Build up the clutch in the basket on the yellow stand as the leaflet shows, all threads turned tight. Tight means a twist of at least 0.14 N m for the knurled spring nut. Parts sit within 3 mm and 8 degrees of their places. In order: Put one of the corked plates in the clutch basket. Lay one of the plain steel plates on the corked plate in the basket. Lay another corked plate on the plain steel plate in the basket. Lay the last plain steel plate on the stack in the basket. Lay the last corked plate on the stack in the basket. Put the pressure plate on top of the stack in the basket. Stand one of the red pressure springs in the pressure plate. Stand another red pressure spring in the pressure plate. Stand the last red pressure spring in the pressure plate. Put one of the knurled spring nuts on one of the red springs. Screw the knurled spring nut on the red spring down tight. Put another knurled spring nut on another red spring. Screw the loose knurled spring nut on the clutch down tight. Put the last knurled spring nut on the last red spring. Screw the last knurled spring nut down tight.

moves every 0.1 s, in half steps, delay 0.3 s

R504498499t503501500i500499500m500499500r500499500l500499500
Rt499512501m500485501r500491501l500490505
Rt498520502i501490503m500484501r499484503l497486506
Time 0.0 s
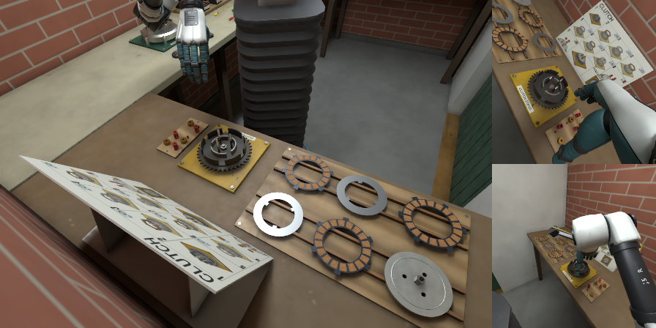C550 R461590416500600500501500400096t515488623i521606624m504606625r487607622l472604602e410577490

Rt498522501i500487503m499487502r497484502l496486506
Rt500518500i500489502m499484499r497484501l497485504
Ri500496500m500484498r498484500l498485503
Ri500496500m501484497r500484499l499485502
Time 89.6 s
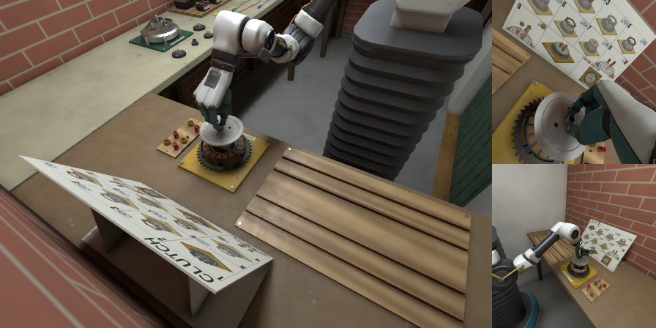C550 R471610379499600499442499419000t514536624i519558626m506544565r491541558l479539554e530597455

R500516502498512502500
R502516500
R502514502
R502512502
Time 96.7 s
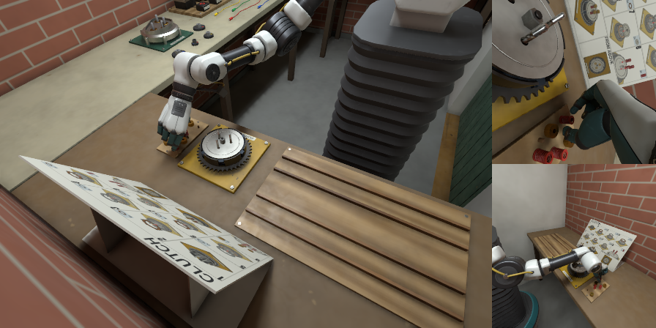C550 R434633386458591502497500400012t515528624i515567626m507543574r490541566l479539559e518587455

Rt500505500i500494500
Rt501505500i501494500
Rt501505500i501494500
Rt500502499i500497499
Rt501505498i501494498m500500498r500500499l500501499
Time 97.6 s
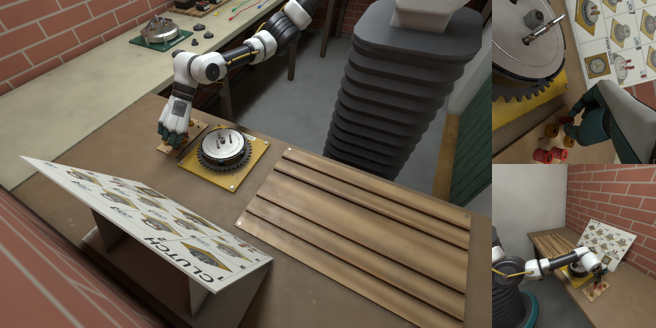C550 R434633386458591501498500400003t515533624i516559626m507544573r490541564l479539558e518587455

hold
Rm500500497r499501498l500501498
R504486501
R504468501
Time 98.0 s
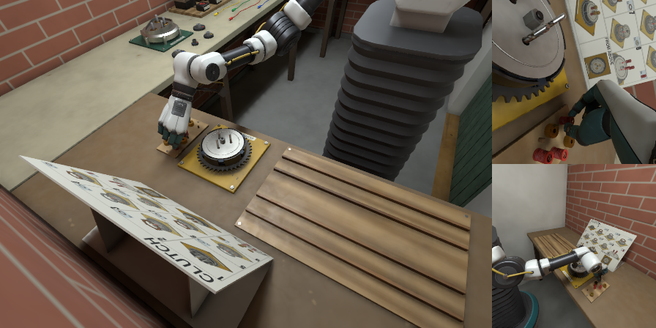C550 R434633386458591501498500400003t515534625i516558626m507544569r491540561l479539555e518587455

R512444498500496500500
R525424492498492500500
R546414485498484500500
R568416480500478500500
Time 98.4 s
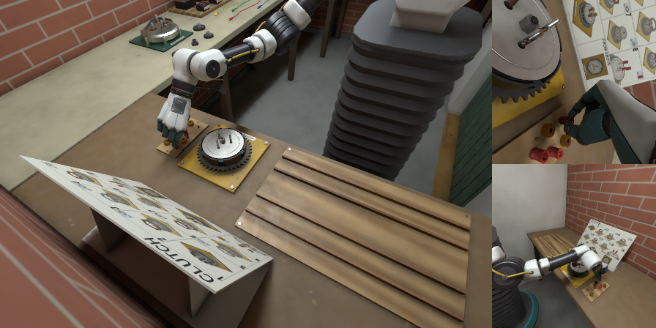C550 R434628386458591501499500400003t515534625i516558626m507544567r490541560l478540554e517586457

R583432476502472500500
R597448470500468500500
R600468468500464500500
R600488468500464498500
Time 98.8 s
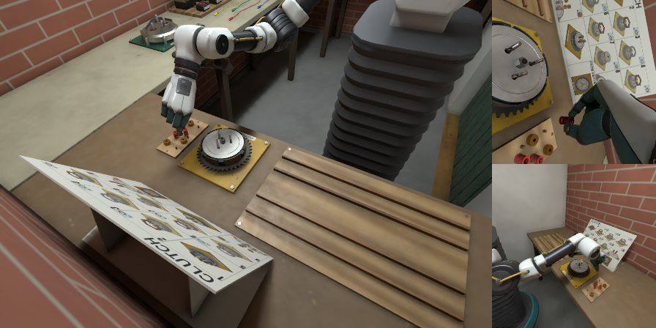C550 R446613382458590495512500401003t515534625i516558626m507544567r490541560l478540554e517587462

R587502470500468498500
R562512479500478498500
R537512489500488500500
R516506496
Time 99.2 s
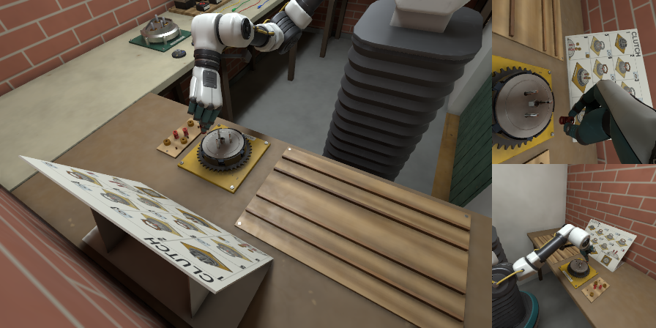C550 R465609376460590485535500406003t515534625i516558626m507544567r490541560l478540554e521590462

hold
R502496500500500498500
hold
hold
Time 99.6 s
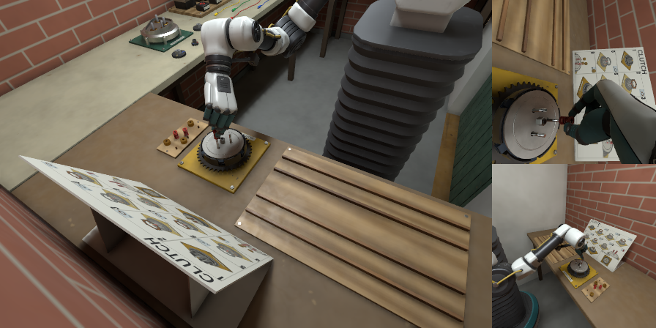C550 R469611374461590483540500408003t515534625i516558626m507544567r490541560l478540554e523592462

R502508500
R502520500
R502528500
R502528500
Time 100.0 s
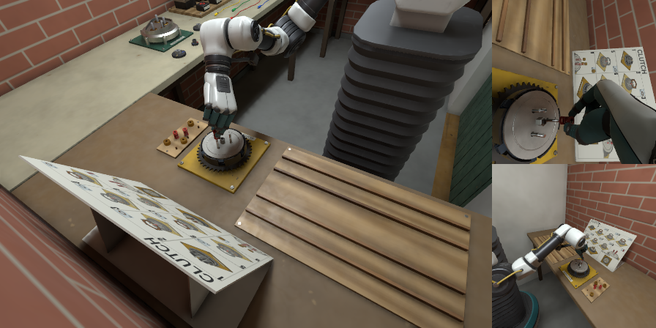C550 R469612374462591483540500408003t515534625i516558626m507544567r490541560l478540554e523592462

R502526500
R504524499
R504514499
hold
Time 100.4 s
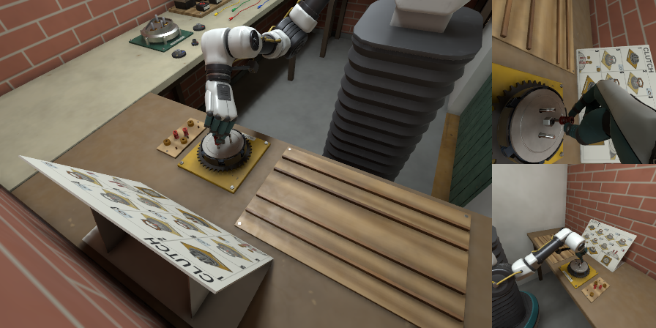C550 R469618374462591483540500408003t515534625i516558626m507544567r490541560l478540554e525594462

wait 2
Rt500503499i500497499
Rt499500500i500499500
Rt500498500i500502500
Rt500496500i499504500
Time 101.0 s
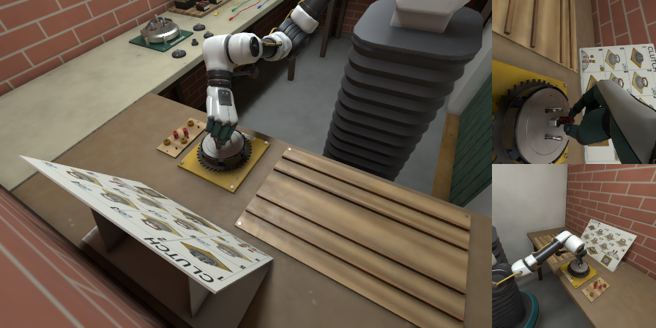C550 R469620374462591483540500408003t515533625i516559626m507544567r490541560l478540554e526594462

Rt500494499i499507499m500500502r500500502l500500501
Rt500496499r500499503l501499503
Rt501499500i500503500m500501503r500498503l501499504
Rm499501503r500499503l501499503
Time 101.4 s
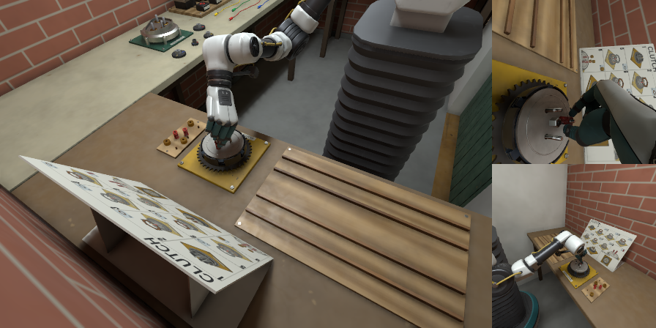C550 R469620374462591483540500408009t514529625i515562626m507544567r490541560l478540554e526594462

Ri500499500m500500502l500500502
Rt500501500m500500502r500500502
Rm500500502l500500501
hold
Rm500500502r500501501
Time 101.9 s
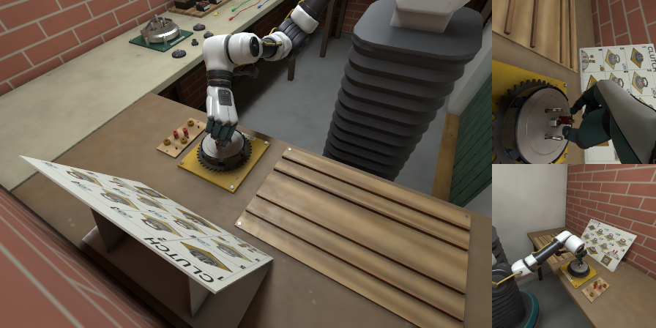C550 R469620374462591483540500408011t515529625i515565625m506544572r490540565l478539559e526594462

R502494500t500499500i500501500
R502476500m500499501
R499456504
R483442521500508502500
R461442542500518502500
R440460563500528500500
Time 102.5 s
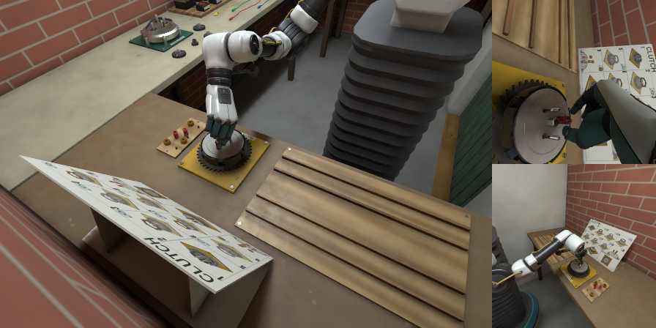C550 R469617374462591483540500408012t515528625i515566625m507544574r490540566l478539559e524593462

R426484577500534500500
R424512579500536500500
R426530577500534500500
R433546570500532500500
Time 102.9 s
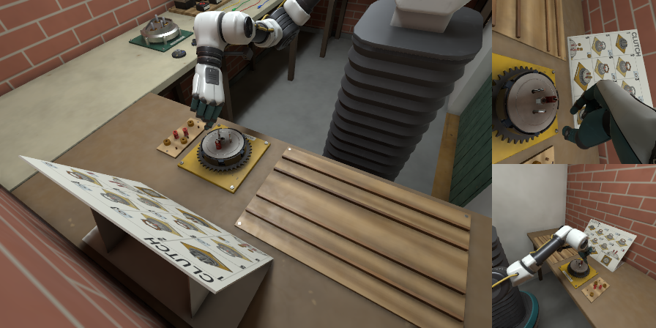C550 R457609386459591490524500403012t515528625i515566625m506543574r490540566l478539559e517587473

R442554559500528502500
R463556540500518502500
R482548519500508502500
R497528505
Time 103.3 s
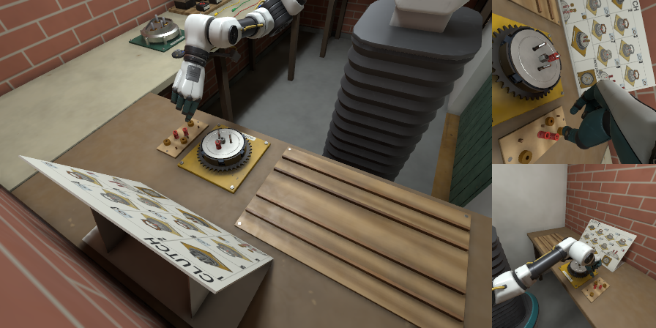C550 R443618400458591499502500400012t515528625i515566625m506543574r490540566l478539559e515583482

R502510500500502500500
hold
hold
R498506498
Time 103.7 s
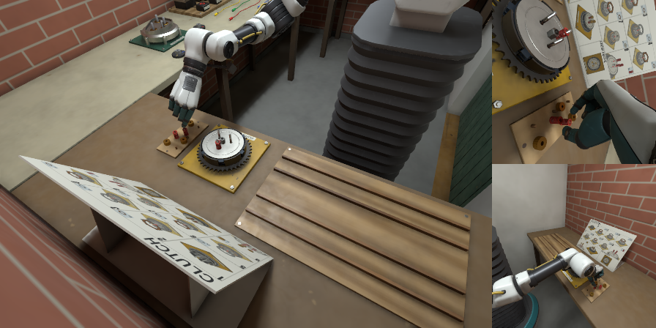C550 R441625403458591501498500400012t515528625i515566625m506543574r490540566l478539559e516585482

R493516497
R493526497
R497526496
R500524498
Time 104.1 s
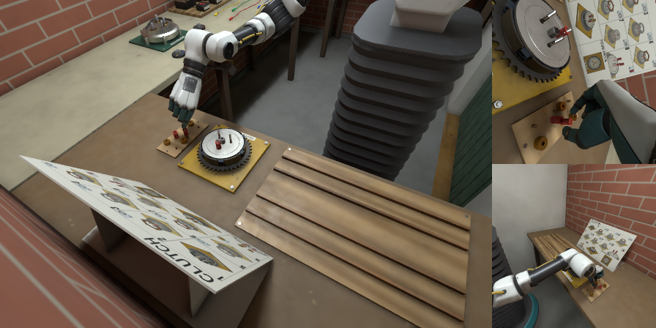C550 R440627402458591501497500400012t515528625i515566625m506543574r490540566l478539559e517585480

R502518500
R502510500
hold
R502496500
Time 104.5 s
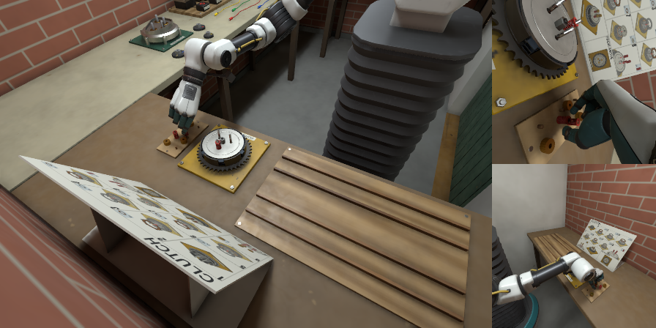C550 R439632402458591501497500400012t515528625i515566625m506543574r490540566l478539559e518587478

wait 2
Rt500506500i500495500
hold
Rt500506500i500495500
Rt500506500i501495500
Rt500506500i501495500
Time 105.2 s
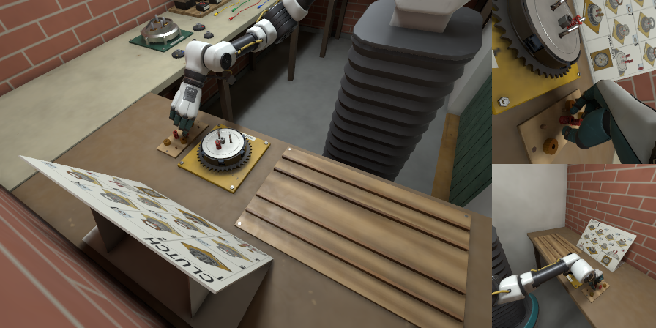C550 R439633402458591501497500400008t515530625i515564626m506543574r490540566l478539559e518587478

Rt500503499i500497499
Rt501505498i501495498m500500498r500500498l501500498
Rm500500497r500500497
Rt501508498i501492498m500500497l501500497
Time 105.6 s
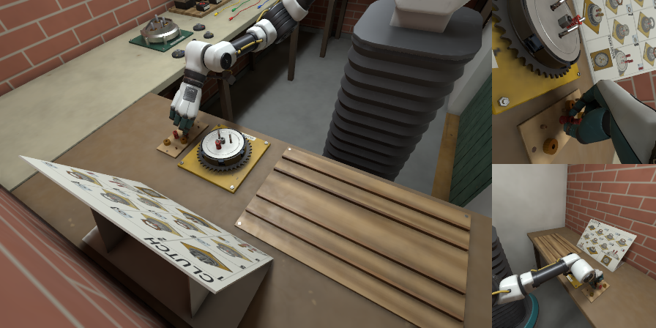C550 R439633402458591501497500400002t515535625i516560626m506543574r490540566l478539559e518587478

Rm500500497r500500497
hold
Rm500500497r500501498l500501498
hold
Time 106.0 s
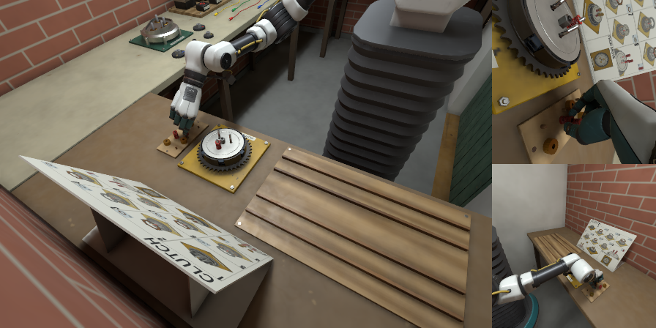C550 R439633402458591501497500400002t515535625i516560626m507544571r490540563l479539557e518587478

R502494500
R504478499
R506458497
R515434492
R530422486
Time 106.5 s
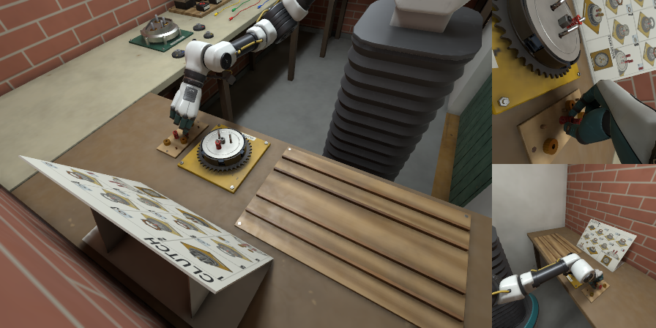C550 R439633402458591501497500400002t515535625i516559626m507544568r490541561l479540555e518587478

R549416473
R563424463
R578438453
R586456450502500500500
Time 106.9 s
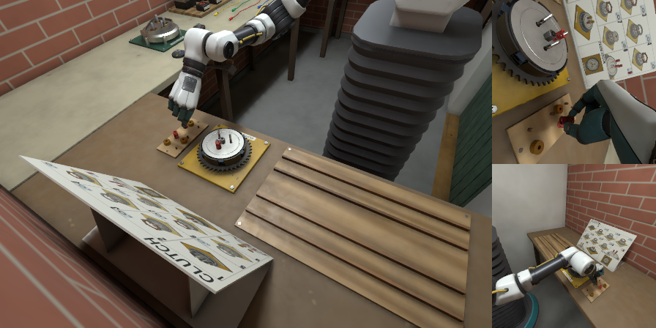C550 R443620400458591501497500400002t515535625i516559626m507544568r490541561l479540555e516585481

R587478447
R584492450
R563506463
R543512476
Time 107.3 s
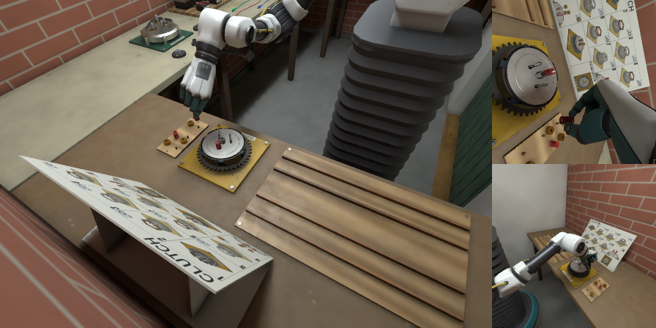C550 R458609391458591501497500400002t515535625i516559626m507544568r490541561l479540555e522591474

R521510489
hold
hold
R502498500
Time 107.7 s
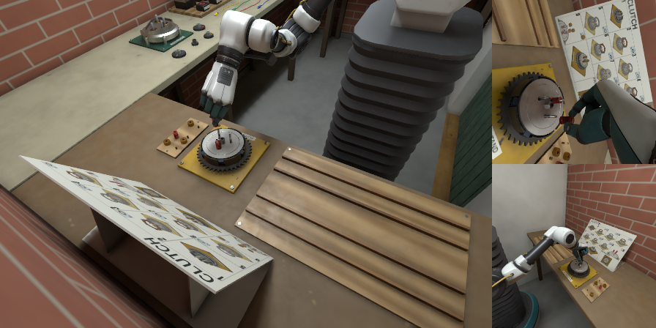C550 R469611384458591502497500400002t515535625i516559626m507544568r490541561l479540555e530598466

hold
hold
hold
hold
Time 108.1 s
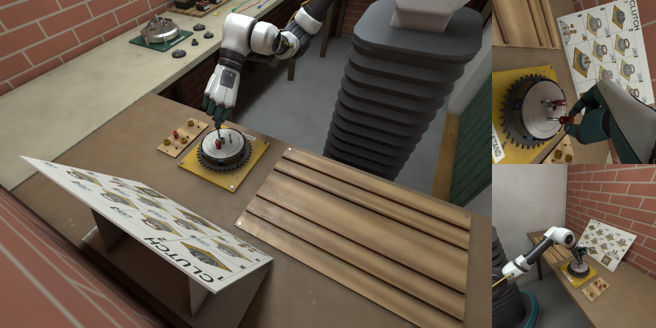C550 R469611384458591502497501400002t515535625i516559626m507544568r490541561l479540555e531598466

R502498498
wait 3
R502506500498500502500
R502516498497500505500
R502526498497500505500
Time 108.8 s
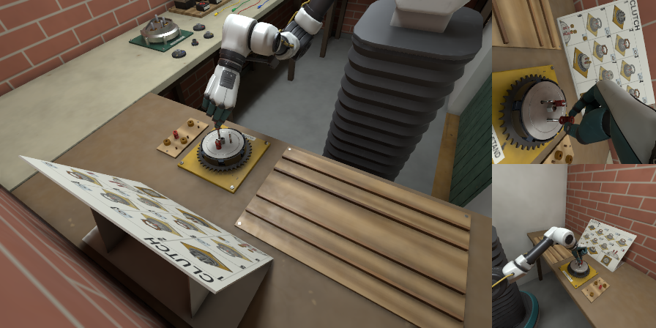C550 R469612384458591502497501400002t515535625i516559626m507544568r490541561l479540555e531598466

R502528500
R502528500
R504528499
R504516499
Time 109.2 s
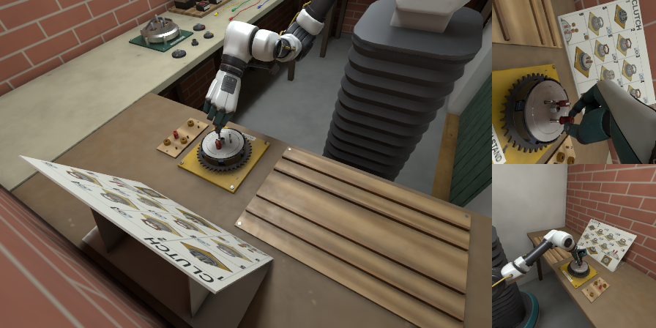C550 R469616383456590500497498400002t515534625i516559626m507544568r490541561l479540555e533599467

hold
hold
hold
hold
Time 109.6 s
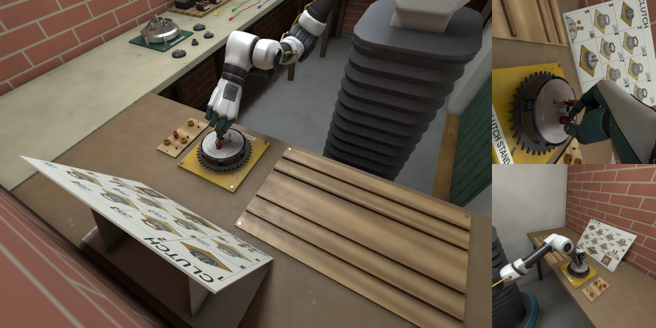C550 R469621384456590500497499400002t515534625i516559626m507544568r490541561l479540555e535600467

Rt502506499i501495499r500500499
Rt500502500i500498500
Rt500499500i500501500r500500501
Rt500497500i500503500r500500501
Rt500495499i500505499
Rt500494499i499506499m500500502r500500502l500500502
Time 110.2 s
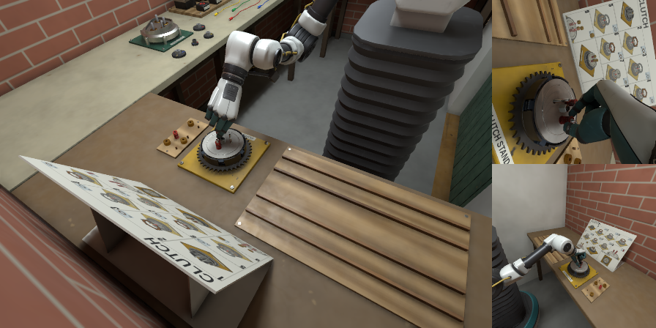C550 R469620384456590500497499400003t515533625i515560626m507544568r490541560l479540554e535600467

Rt500496499i499503499m500499503
Rt500499500m500499504r500499503l500500503
Ri500499500m500499503r500500502
Rm500500502r500500502
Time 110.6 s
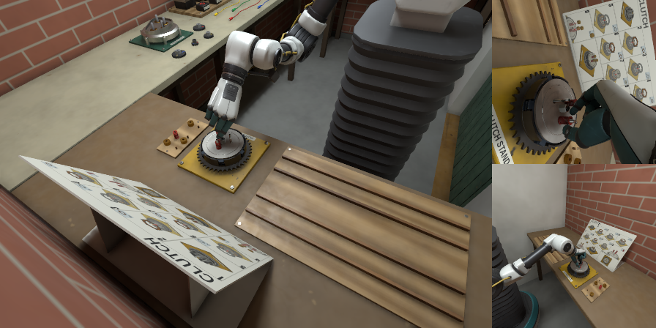C550 R469620384456590500497499400012t515528624i515565625m507543569r490541563l479540556e535600467

Rm500501502r500500502l500499501
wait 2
R502476500t500499499i500501500l501500501
R496456501m499500501
R473440510t500499500
R447440522
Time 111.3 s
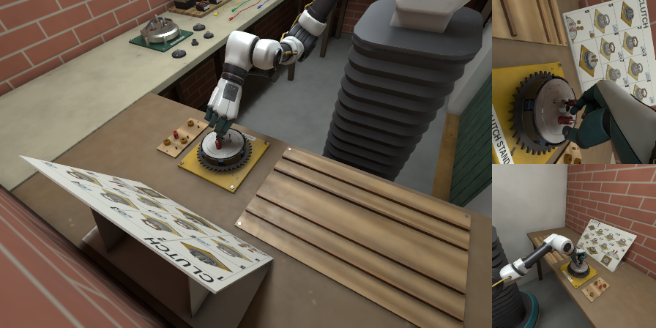C550 R469620384456590500497499400011t515528625i515565625m507543573r490540566l478539559e535600467

R418458536502500498500
R403484540
R395512543502500498500
R399528543
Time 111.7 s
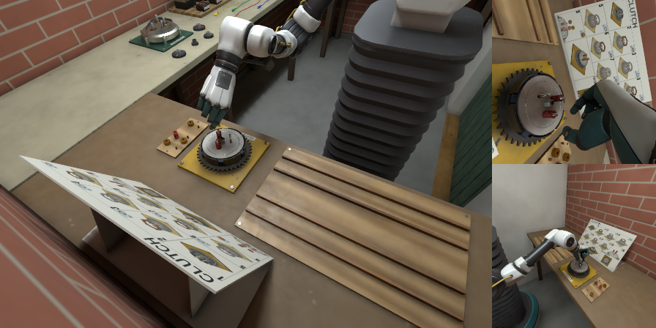C550 R462610386456590500497499400012t515527624i515566625m506543574r490540566l479539559e523592471

R411544539502500500500
R424552533
R448556521500500500500
R477548509
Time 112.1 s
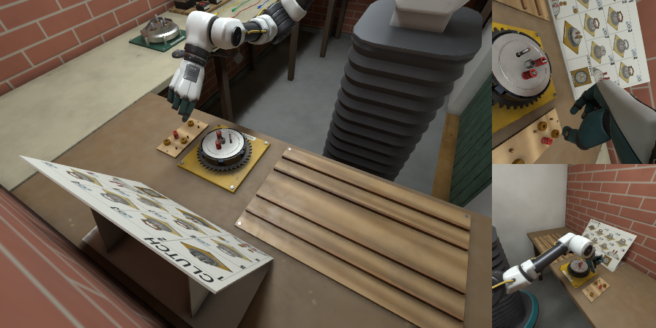C550 R441613395457590501498500400012t515527624i515566625m506543574r490540566l479539559e514584474

R496528503
R502510502
hold
hold
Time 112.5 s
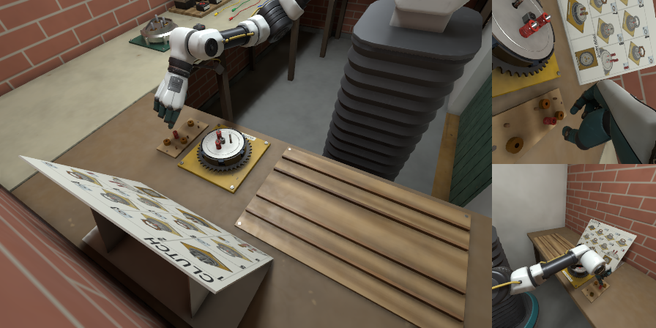C550 R432624398458591501498500400012t515527624i515566625m506543574r490540566l479539559e514584470

hold
R504506501
R504518501
R504526501
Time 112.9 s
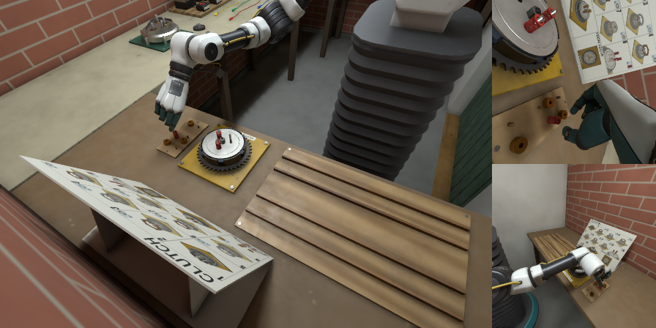C550 R432625399458591501498500400012t515527624i515566625m506543574r490540566l479539559e514584470

R502526502
R504522501
R504518499
R502508500
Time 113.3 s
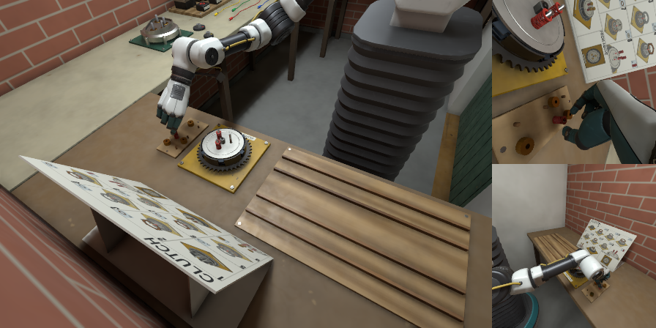C550 R432630399458591501498500400012t515527624i515566625m506543574r490540566l479539559e515585469

R502500500
hold
hold
hold
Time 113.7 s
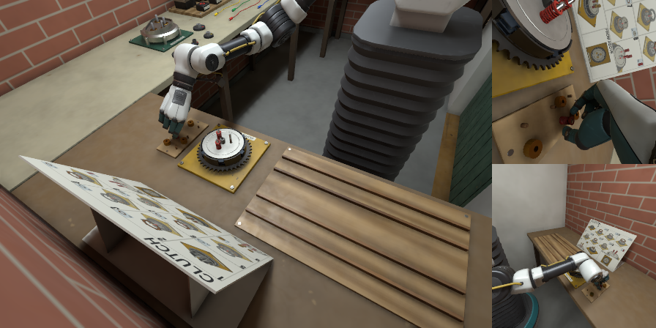C550 R432633399458591501498500400012t515527624i515566625m506543574r490540566l479539559e516586468

hold
R502496502
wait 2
Rt500506500i500496500
hold
R504494501i500496500
Rt500505500i500496500
Rt500504500i500496500
Rt500505500i500495500
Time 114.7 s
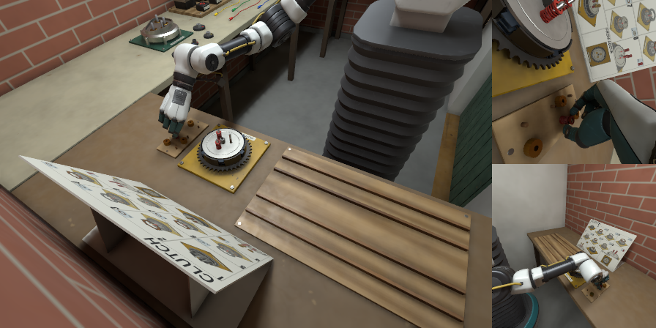C550 R432633399458591501498500400006t515532624i515563625m506543574r490540566l479539559e516586469

Rt500503499i500497499m500500499r500500499
Rt501504498i501496498m500500497r500500497l500500498
Rt501507498i501493498
Rm500500497r500500497l500500497
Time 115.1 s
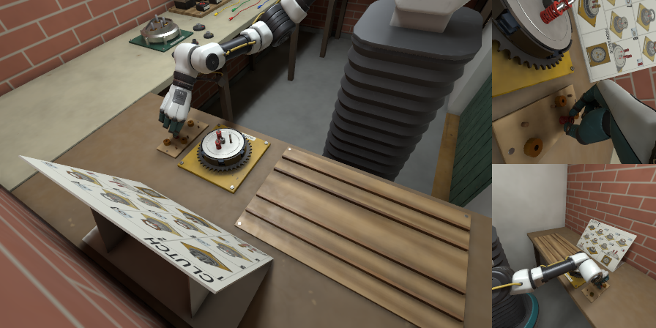C550 R432633399458591501498500400002t515534625i515560626m506543574r490540566l479539559e516586469

Rm500500497r500500497
Rm500500497l500500498
Rt500507498r499501498l500501498
Rm500500498
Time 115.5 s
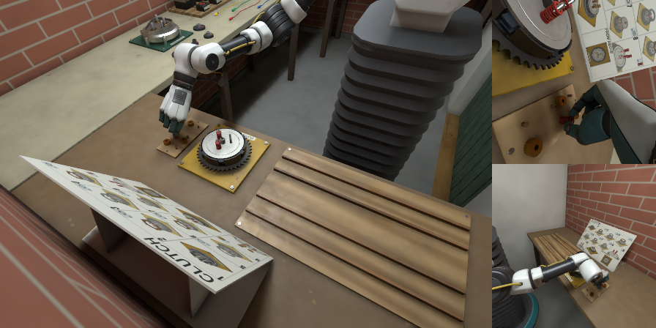C550 R432633399458591501498500400002t515535625i516560626m506543571r491540563l479540557e516586469

hold
hold
R500498500t500503499i500497499
Rt501500500i500499500m500500501
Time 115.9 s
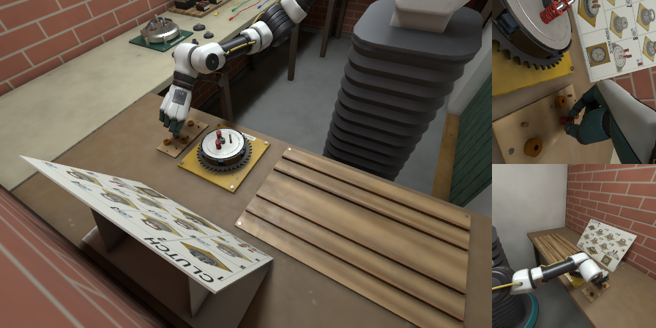C550 R432633399458591501498500400002t515535625i516560626m506544568r490541560l478541555e516586469

Rt500498500i500502500
Rt500496500i499504500
Ri499504500
Rt500497500
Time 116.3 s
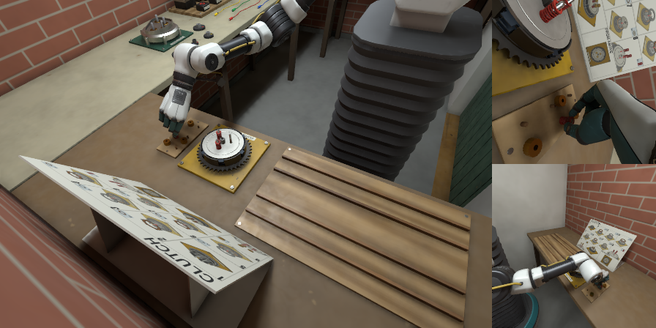C550 R431633399458591501498500400003t515534625i515560626m506544568r490541560l478541555e516586469

Ri500501500m500500502r500500502l500499502
Rm500499503r500499504l501498503
Rm500499503r500499505l500499504
Rt500501500m500500502r500500502l501499502
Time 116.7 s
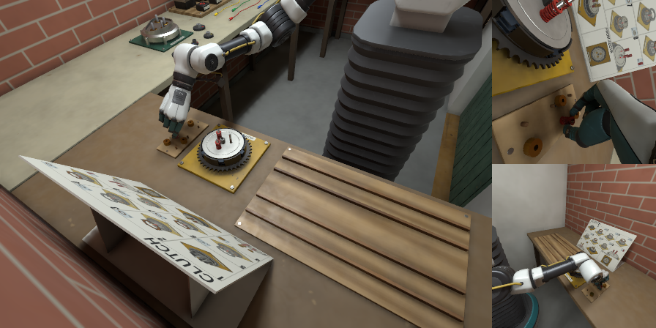C550 R431633399458591501498500400009t515530625i515564626m506544569r490541561l478540555e516586469

Rm500500502r500500502l500500502
Rt501507500i501493500m500501502
hold
Rt500506500i501493500
Rt500503499i500496499
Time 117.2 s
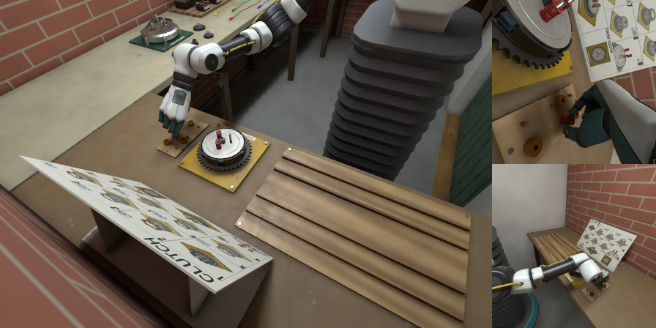C550 R431633399458591501498500400008t515531625i515564626m506543573r490540565l479539559e516586469

Rt500506498i500494498m500500498r500501498l501500498
Rm500500497r500500497
Rt500508498i501493498m500500497r500500497l501500497
Rt501507498m500500497r500500497
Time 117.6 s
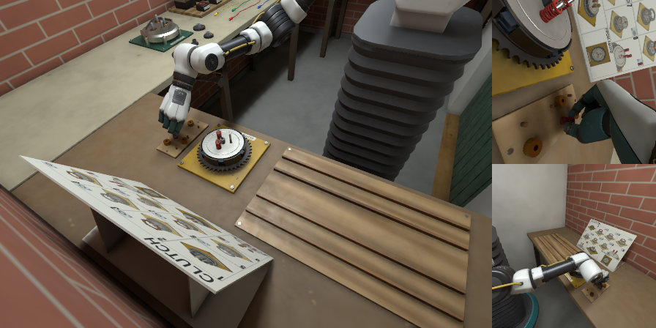C550 R432633399458591501498500400002t515534625i516559626m506544574r490540566l478539560e516586469

Rm500500497l500501498
hold
hold
hold
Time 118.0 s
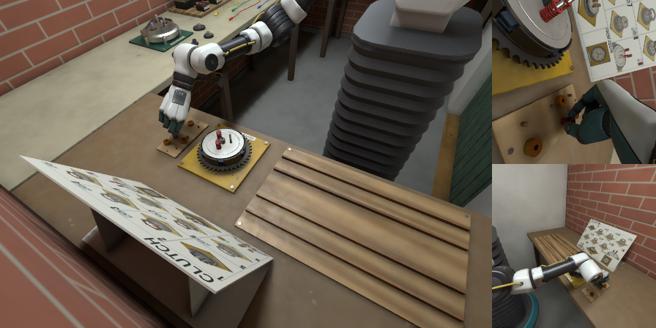C550 R431633399458591501498500400001t515535625i516558626m506544570r490540562l479539556e516586469

R504476499i501493498r500501499l500500499
R508456499
R521430493
R540418484
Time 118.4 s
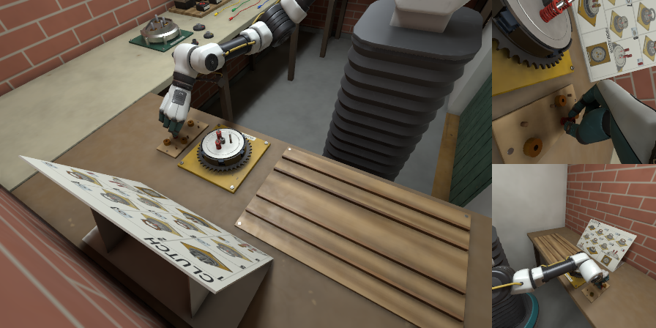C550 R432632399458591501498500400001t515535625i516558626m506544569r490541561l479540555e515586469

R563416473
R580430464
R593444459t501507498i501492498m500500499
R599458456r500500499
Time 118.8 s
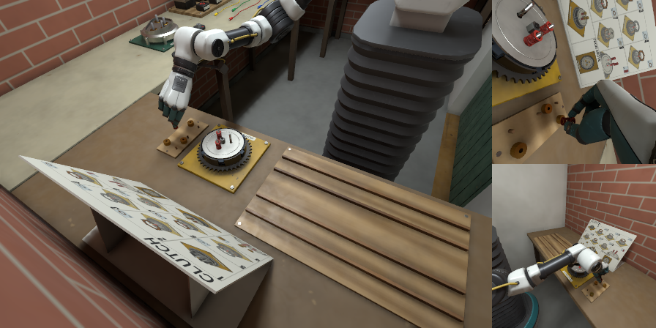C550 R438618396457590501498500400001t515535625i516558626m506544569r490541561l478540555e515585474

R603472455
R605486455
R603496455
R595500456
